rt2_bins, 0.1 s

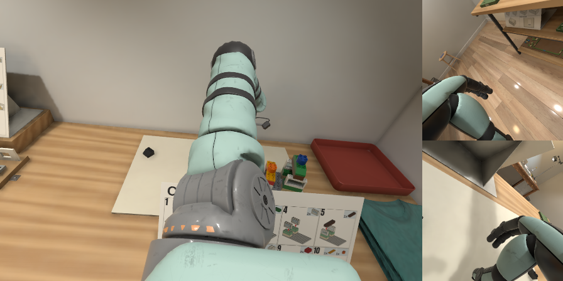R 6 -662 893, 9 -7 -99, 55 83 0, 43, tips 12 11 104, 20 67 105, 5 67 105. L 306 152 857, -9 0 -100, -100 0 9, 81, tips 13 10 103, 18 -89 104, 3 -89 105. Base. Head -84 38. Camera 59 -89 1393, 1 -78 -62, -99 -11 11

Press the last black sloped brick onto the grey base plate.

0 146 120 130 130 130 109 118 128 128 128 128 128 128 128 128 128 128 128 128 128 128 128 0 128 128 128 128 128 128 128 128 128 128 128 128 128 128
